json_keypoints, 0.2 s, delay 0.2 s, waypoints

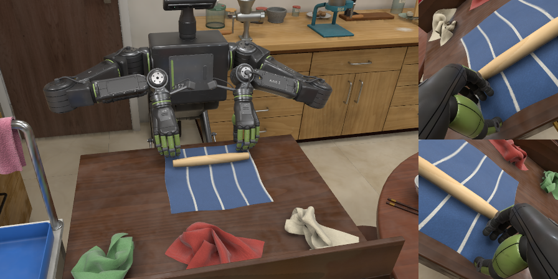R 386 -104 813, 0 9 -100, 100 1 0, 36, tips 15 21 124, 21 72 125, 4 72 126, -13 73 122, -27 75 110. L 390 105 811, -1 -8 -100, -100 1 0, 36, tips 15 -21 125, 21 -72 125, 4 -72 125, -12 -73 122, -27 -75 110. Base. Camera 1386 -207 1496, -82 18 -54, 20 98 1
{"right": {"points": [385.5, -115.3, 932.3, 357.9, -104.5, 812.6, 414.0, -103.9, 812.9], "thumb": [15.2, 20.9, 124.5], "index": [20.8, 71.6, 125.0], "middle": [4.2, 72.2, 125.7], "ring": [-12.6, 72.7, 121.6], "little": [-27.4, 75.1, 109.6]}, "left": {"points": [390.3, 114.9, 931.0, 361.8, 105.6, 811.5, 417.6, 105.0, 811.2], "thumb": [15.2, -21.3, 124.6], "index": [20.9, -72.1, 125.2], "middle": [4.1, -72.2, 125.2], "ring": [-12.4, -72.9, 121.7], "little": [-27.4, -74.7, 109.5]}, "base": [0.0, 0.0, 0.000]}

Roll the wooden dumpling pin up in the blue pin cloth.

{"right": {"points": [389.5, -117.3, 928.1, 362.3, -105.3, 808.7, 417.4, -104.7, 808.9], "thumb": [15.4, 20.9, 124.1], "index": [20.8, 71.9, 125.1], "middle": [4.2, 72.2, 125.0], "ring": [-12.7, 72.7, 121.6], "little": [-27.4, 74.9, 109.6]}, "left": {"points": [394.3, 114.1, 927.0, 365.8, 104.7, 807.5, 421.4, 104.2, 807.2], "thumb": [15.3, -21.0, 124.7], "index": [20.9, -72.3, 125.6], "middle": [4.1, -71.3, 124.9], "ring": [-12.4, -72.8, 121.7], "little": [-27.4, -75.2, 109.5]}, "base": [0.0, 0.3, 0.000]}
